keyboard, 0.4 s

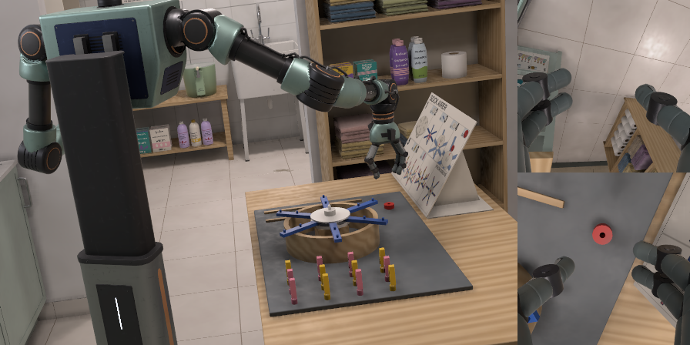R 294 661 1972, 0 100 0, 92 0 39, 49, tips 0 -34 145, 12 33 147, -12 32 146. L -540 616 2290, 8 97 23, -30 -20 93, 54, tips 0 36 145, 12 -35 147, -12 -35 146. Base. Camera 789, -4 30 95, 99 12 0

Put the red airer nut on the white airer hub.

R> f8 s3 q6 L> r1 s3
